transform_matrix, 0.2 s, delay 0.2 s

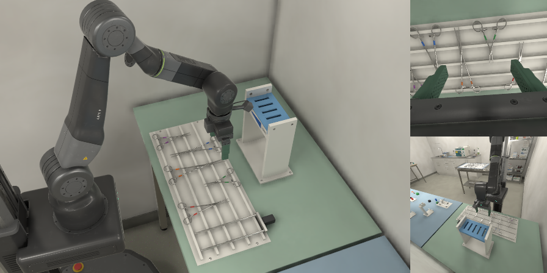R 517 65 162, -1 1 -100, 6 -100 -1, 97. Base. Camera 242 -815 1142, 18 68 -72, 96 -26 -1
matrix: 0.998 0.063 -0.006 0.517 0.063 -0.998 0.006 0.065 -0.006 -0.007 -1.000 0.162; gripper: 0.097
base: 0.000 0.000 0.000

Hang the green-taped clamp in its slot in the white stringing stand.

matrix: 0.998 0.063 0.000 0.560 0.063 -0.998 0.002 0.039 0.000 -0.002 -1.000 0.083
